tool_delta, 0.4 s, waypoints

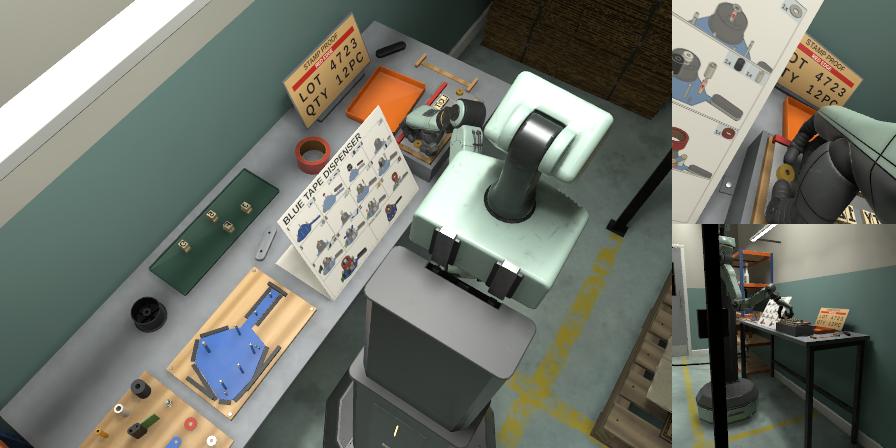R 201 1358 1029, 0 100 1, -64 0 77, 12, tips 22 34 129, 24 78 130, 8 52 86, -13 48 77. Base. Camera 2296, -2 87 50, 100 2 0

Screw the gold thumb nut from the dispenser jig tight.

R500502499500501426497t500503500i499498501m500500503r500500503 B500500500
